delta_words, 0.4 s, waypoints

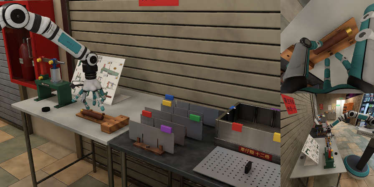R -266 531 1419, 0 100 -1, 61 1 79, 52, tips 0 -34 147, 113 -37 129, 20 27 146, -20 28 147, -112 -36 130. Base. Camera 615, -1 31 95, 100 2 0

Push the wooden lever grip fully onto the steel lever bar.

R right 1 down 3 away 2 tipaway 0 open 1t500500500i501500499m500500500r500500500l499500499 B500501500
